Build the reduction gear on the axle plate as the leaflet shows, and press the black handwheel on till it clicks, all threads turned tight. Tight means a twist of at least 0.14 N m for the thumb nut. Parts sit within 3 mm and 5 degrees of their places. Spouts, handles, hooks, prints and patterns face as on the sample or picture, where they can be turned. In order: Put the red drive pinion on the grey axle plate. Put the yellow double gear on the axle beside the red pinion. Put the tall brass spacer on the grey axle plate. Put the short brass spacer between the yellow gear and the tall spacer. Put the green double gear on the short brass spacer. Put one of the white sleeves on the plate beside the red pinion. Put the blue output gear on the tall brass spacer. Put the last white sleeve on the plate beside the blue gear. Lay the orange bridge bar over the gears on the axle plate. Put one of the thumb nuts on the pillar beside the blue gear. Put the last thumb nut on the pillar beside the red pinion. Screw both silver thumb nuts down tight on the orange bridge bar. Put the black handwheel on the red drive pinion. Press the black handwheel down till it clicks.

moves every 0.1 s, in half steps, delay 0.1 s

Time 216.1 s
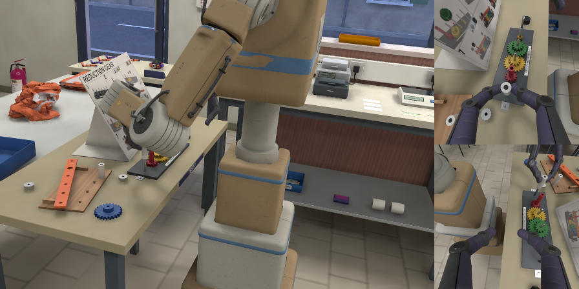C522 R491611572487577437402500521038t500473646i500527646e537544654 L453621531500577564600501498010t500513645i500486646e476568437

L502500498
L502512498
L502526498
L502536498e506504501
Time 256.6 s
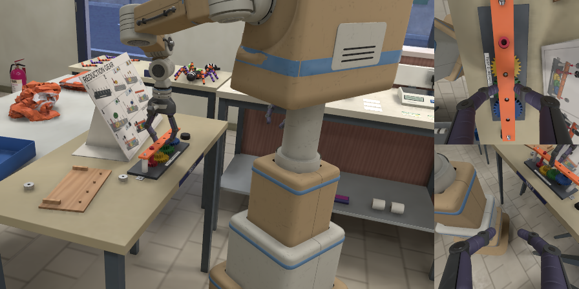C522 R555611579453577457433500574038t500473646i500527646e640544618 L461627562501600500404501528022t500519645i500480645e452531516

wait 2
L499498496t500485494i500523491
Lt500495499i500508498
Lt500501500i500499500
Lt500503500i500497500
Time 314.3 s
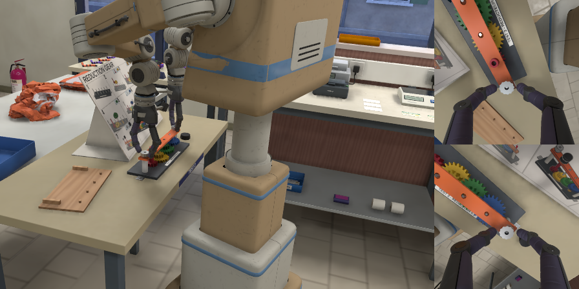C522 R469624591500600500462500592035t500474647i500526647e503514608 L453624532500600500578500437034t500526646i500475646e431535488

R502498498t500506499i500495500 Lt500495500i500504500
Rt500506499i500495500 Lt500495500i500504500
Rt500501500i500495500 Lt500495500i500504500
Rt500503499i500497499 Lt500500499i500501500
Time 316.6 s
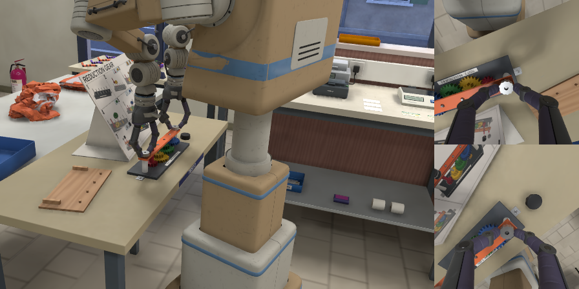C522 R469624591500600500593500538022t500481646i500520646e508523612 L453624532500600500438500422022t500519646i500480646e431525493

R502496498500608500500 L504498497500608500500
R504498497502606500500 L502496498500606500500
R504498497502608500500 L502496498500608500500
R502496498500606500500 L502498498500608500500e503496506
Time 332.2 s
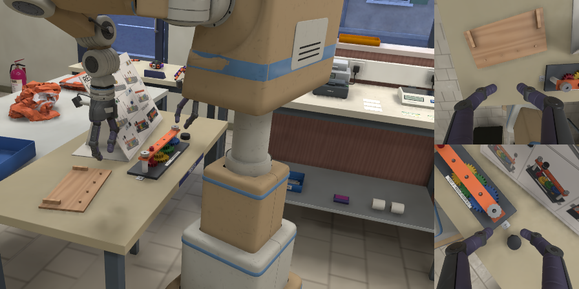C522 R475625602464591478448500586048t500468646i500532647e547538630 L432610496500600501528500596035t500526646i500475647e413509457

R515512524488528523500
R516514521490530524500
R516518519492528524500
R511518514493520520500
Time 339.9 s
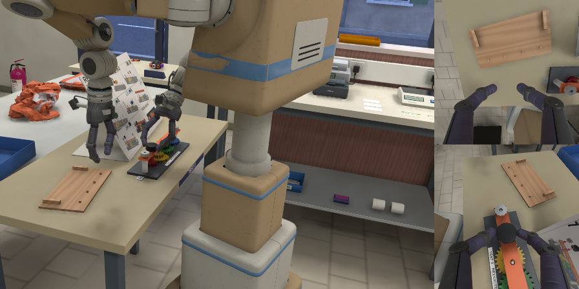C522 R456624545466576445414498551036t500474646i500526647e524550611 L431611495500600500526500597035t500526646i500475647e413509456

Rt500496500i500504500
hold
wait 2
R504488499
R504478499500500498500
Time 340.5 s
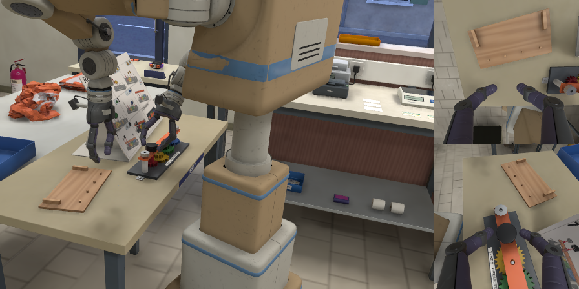C522 R456624545466576445414498552046t500468645i500531647e524550611 L431611495500600500526500597035t500526646i500475647e413509456

R504472501
R504474501500500498500
hold
R502494500
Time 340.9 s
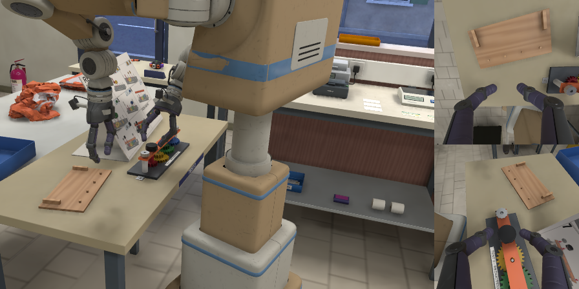C522 R457619545466577445414499552046t500468645i500531647e524548612 L431611495500600500526500597035t500526646i500475647e413509456

hold
R502496500t500504500i500495500
hold
Ri500495500
Rt500504500i500495500
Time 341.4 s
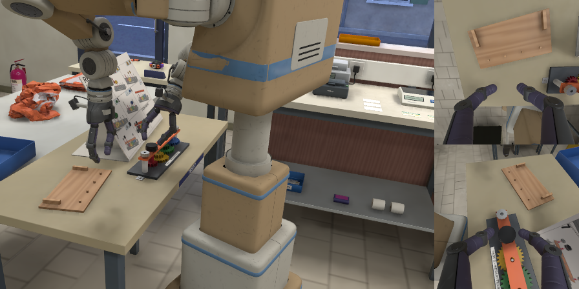C522 R457619545467577445414500552040t500471646i500528647e524548612 L431611495500600500526500597035t500526646i500475647e413509456

Ri500495500
Rt500504500i500495500
Rt500504500i500495500
Ri500495500
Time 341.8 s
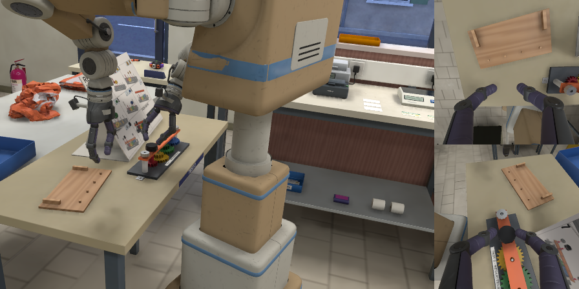C522 R457619545467577445414500552031t500475645i500522646e524548612 L431611495500600500526500597035t500526646i500475647e413509456

Rt500504500i500495500
Rt500504500i500495500
Ri500495500
Rt500504500i500495500
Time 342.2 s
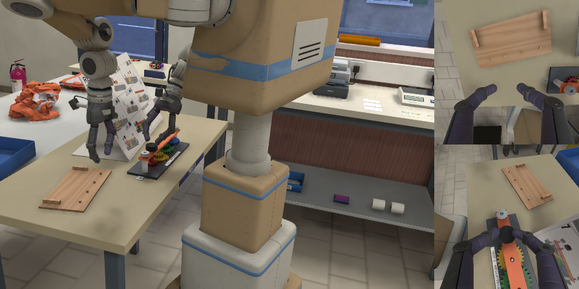C522 R457619545467577445414500552020t500480645i500517647e524548612 L431611495500600500526500597035t500526646i500475647e413509456

Rt500504501i500495500
Ri500495500
Rt500504500i500495500
Rt500506500i500495500
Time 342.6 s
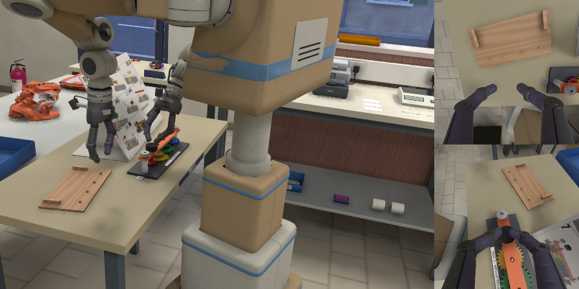C522 R457619545467577445414500552010t500484646i500511647e524548612 L431611495500600500526500597035t500526646i500475647e413509456

Ri500495500
Rt500505500i500496500
Rt500505500i500497500
Ri500499500
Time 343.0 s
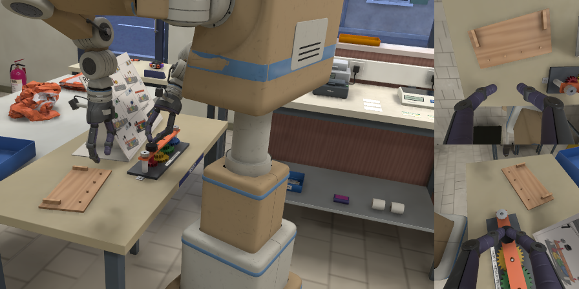C522 R457619545467577445414500552000t500490646i500506647e524548612 L431611495500600500526500597035t500526646i500475647e413509456

R502502500t500506497i500490496
R502508500t500508496i500487494
R502512500t500504498i500493497
R502514500t500503499
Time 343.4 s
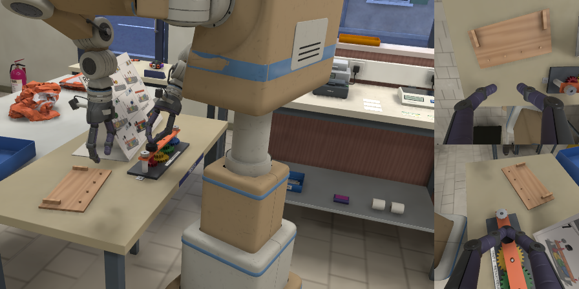C522 R456620545467577445414500552000t500493646i500505647e524549612 L431611495500600500526500597035t500526646i500475647e413509456

R504516501t500507497i500490495 L502498500
R504522501t500515493i500479489
R504526501t500521488i500469480
R504530501e494504491
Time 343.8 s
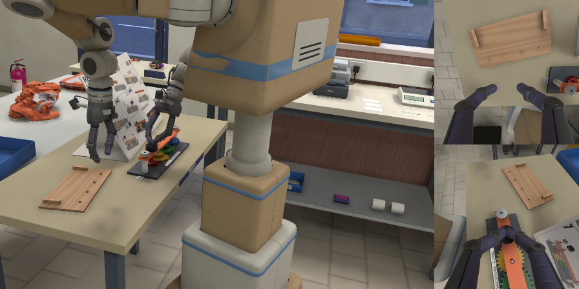C522 R456620545466576444414500551000t500493645i500504646e524549612 L432611495500600500526500597035t500526646i500475647e413509456

R502532502i500470481
hold
R500498500500500500500
hold
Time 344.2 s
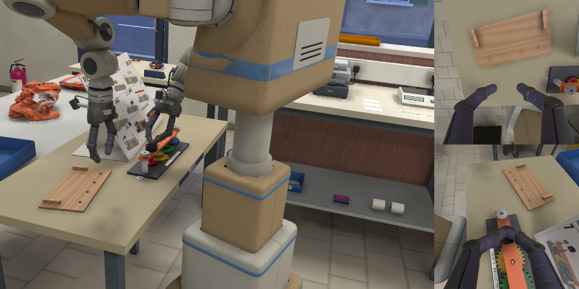C522 R456621544466575443414500551000t500493645i500503646e524548612 L432611495500600500526501597035t500526646i500475647e413509456

R499500496
hold
hold
R508496499
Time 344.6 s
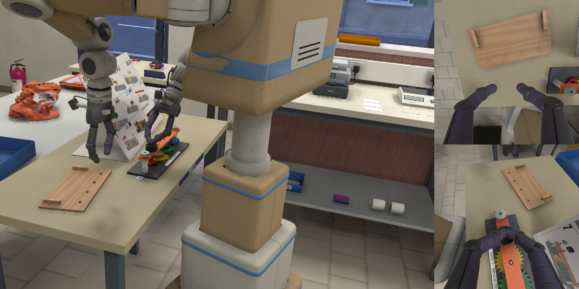C522 R456620545466575443414500551000t500494645i500504646e524549612 L431611495500600500526500597035t500526646i500475647e413509456

R510494500t500518491i500473484
R508494500t500508495i500485490
Rt500490500i500508499
Rt500477501i500525501
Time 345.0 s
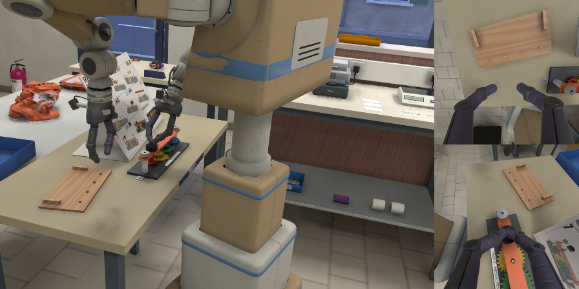C522 R457620545466575443414500551000t500493645i500504646e525549613 L431611495500600500526500597035t500526646i500475647e413509456

Rt500477502i500527502
Rt500484501
Ri500510500
hold
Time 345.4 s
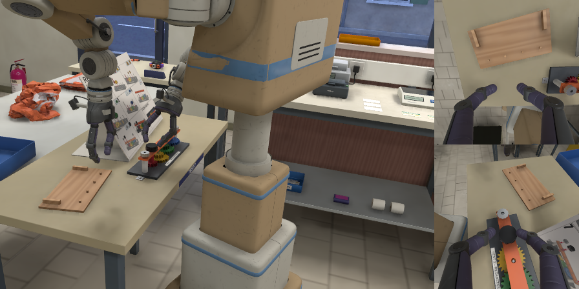C522 R457620545466575443414500551040t500470646i500527647e525549613 L431611495500600500526500597035t500526646i500475647e413509456

R502498500
R502506500
R502514500
R504518499
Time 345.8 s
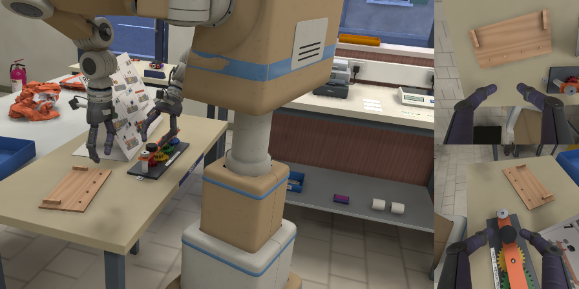C522 R457621545466575443414500551046t500469646i500531647e525549612 L431611495500600500526500597035t500526646i500475647e413509456

R502516502
R502510500
hold
hold
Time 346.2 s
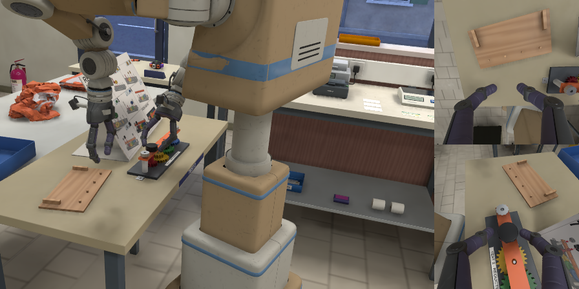C522 R457624545466575443414500551046t500469646i500531647e525551611 L431611495500600500526500597035t500526646i500475647e413509456

Rt500505500i500495500
hold
Rt500505500i500495500
Rt500505500i500495500
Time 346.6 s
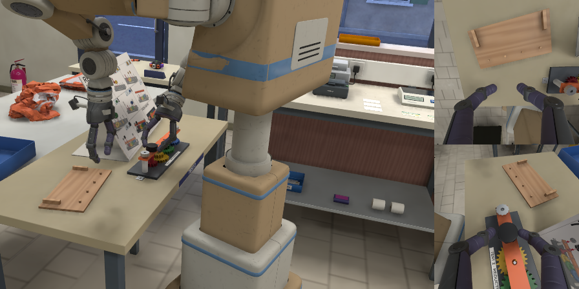C522 R457624545466575443414500551038t500473646i500528647e525551611 L431611495500600500526500597035t500526646i500475647e413509456

Rt500505500i500500499
Rt500505500
Rt500502500i500495499
Rt500504498i500488497
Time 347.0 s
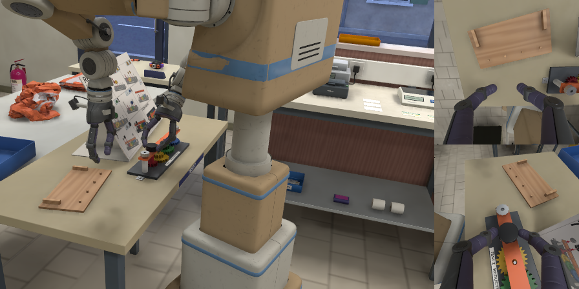C522 R457624545466575443414500551035t500477646i500528647e525551611 L431611495500600500526500597035t500526646i500475647e413509456

Rt500506497i500482496
Rt500508497i500484496
Ri500486496
hold
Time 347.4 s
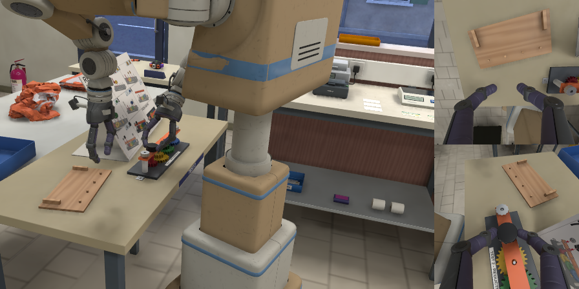C522 R457624545466575443414500551032t500477646i500525646e525551611 L431611495500600500526500597035t500526646i500475647e413509456

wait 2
R504496499500506500500
R504494499500514500500
R506494497500524500500
R506494497500532500500
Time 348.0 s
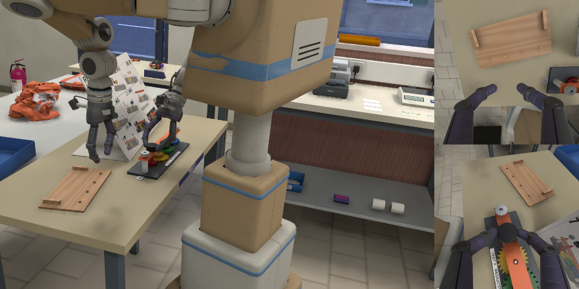C522 R457624545462575446418500557032t500477646i500525646e526551611 L431611495500600500526500597035t500526646i500475647e413509456

R506494497500536502500
R506494497500534502500e524516500
R506496499500528500500
R504496499500522500500
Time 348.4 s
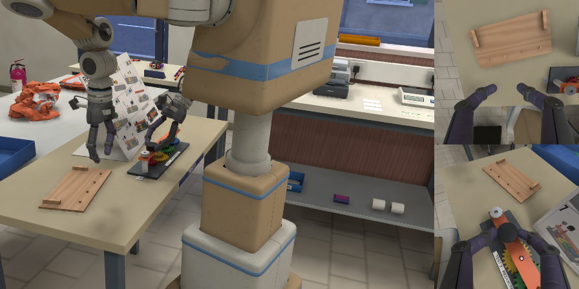C522 R457624544450575457434500575032t500477646i500526646e532556611 L431611495500600500526500597035t500526646i500475647e413509456

R504496499
hold
hold
R502500500
R502504500t500506498i500490497
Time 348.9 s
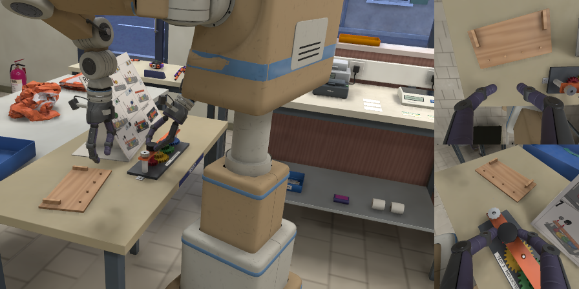C522 R457624544447575460439500579032t500477646i500526646e534557611 L431611495500600500526500597035t500526646i500475647e413509456

Rt500502499i500496499
Rt500499500i500501500
Rt500497500i500503500
Rt500495500i500505500
Rt500493500i500505500
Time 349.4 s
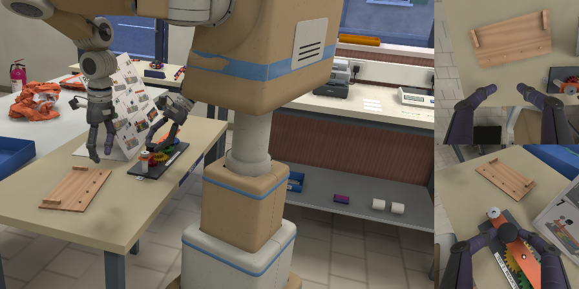C522 R457624544447575460439500579036t500475646i500528647e534558610 L431611495500600500526500597035t500526646i500475647e413509456

hold
Ri500501500
Ri500499500
R502498500i500499500
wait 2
R502486500
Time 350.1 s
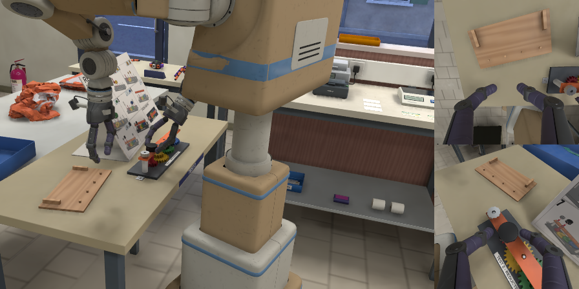C522 R457624544447575460439500579046t500468646i500531647e534558610 L431611495500600500526500597035t500526646i500475647e413509456

R504470501
R509448506496500503500
R516432511495500507500
R526418518492500512500
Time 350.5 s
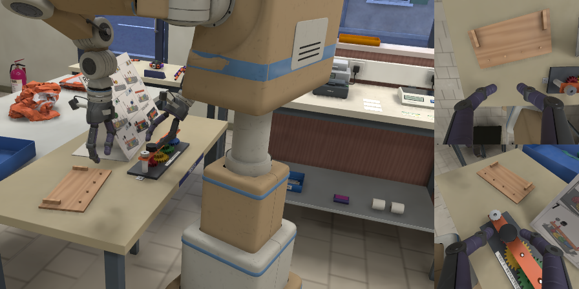C522 R458619545447574460439500580046t500468646i500531647e535556613 L431611495500600500526500597035t500526646i500475647e413509456

R535416522488500514500e550470548
R537424526486500515500e557468546
R533432524486500515500
R524450518490500512500
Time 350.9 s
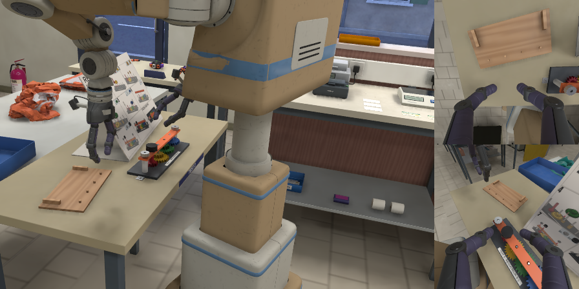C522 R464602549440566455440500580046t500468646i500531647e545550622 L431611495500600500526500597035t500526646i500475647e413509456

R516470509494498509500
R509484502
hold
hold
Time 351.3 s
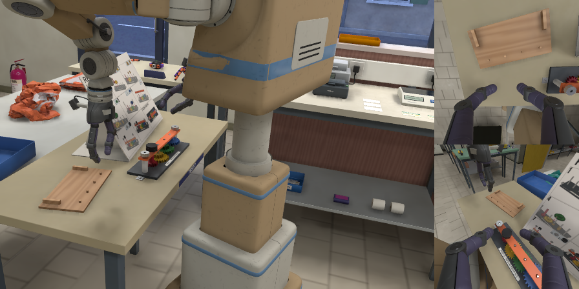C522 R468595552436560451439500579046t500468646i500531647e553547625 L431611495500600500526500597035t500526646i500475647e413509456

hold
hold
hold
hold
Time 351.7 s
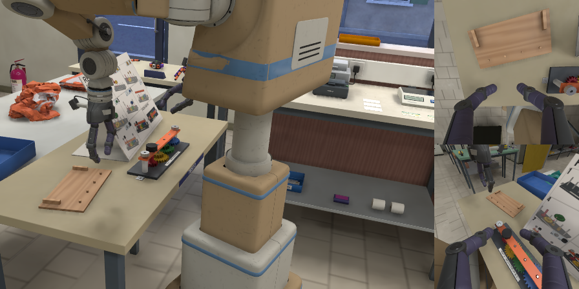C522 R467594552436559451439500579046t500468646i500531647e553547625 L431611495500600500526501597035t500526646i500475647e413509456

hold
hold
hold
hold
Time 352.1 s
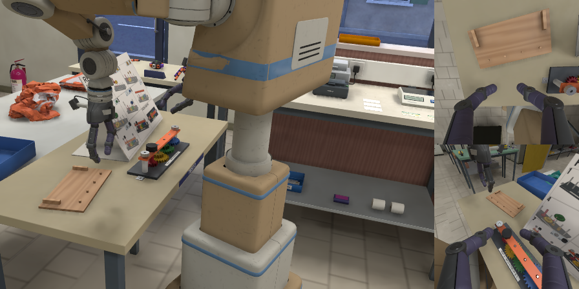C522 R467594552436559451439500579046t500468646i500531647e553547625 L431611495500600500526500597035t500526646i500475647e413509456

done
